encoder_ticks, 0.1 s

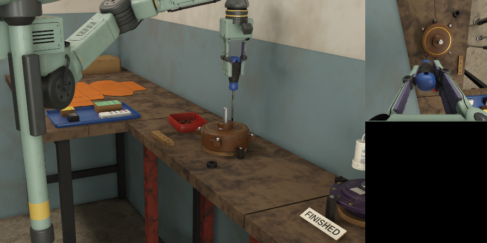R joints -22 115 81 80 68 103 56, 732 -198 1023, 0 2 -100, -89 46 0, 31. Torso joints 603. Base. Camera -400 -1068 1282, 69 66 -28, 69 -72 0
1795,3351,2965,2956,2817,3225,2681,31,603,0,0,2048

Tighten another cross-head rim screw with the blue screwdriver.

1794,3378,2999,2950,2786,3203,2387,22,603,0,0,2048
